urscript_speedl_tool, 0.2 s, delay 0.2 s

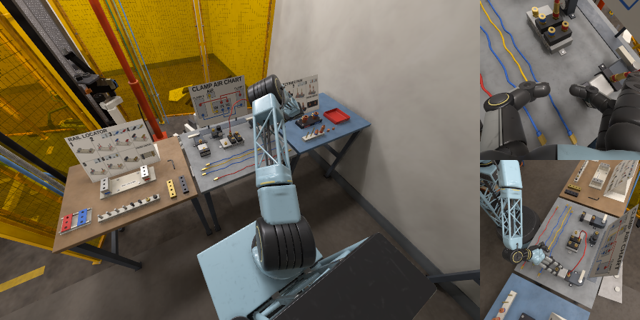R 165 814 941, -63 75 18, 17 -10 98, 32, tips 0 -29 158, 30 122 160, 0 27 160, -30 125 157. Camera 930, 0 77 64, 100 0 0

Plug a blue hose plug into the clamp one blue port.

speedl(in_tool([-0.156, 0.046, -0.053, 0.21, -0.60, -0.29]), a=5)
rq_move(201)
set_thumb([0.000, 0.000, 0.000])
set_index([0.000, 0.000, 0.000])
set_middle([0.000, 0.000, 0.000])
set_ring([0.000, 0.000, 0.000])
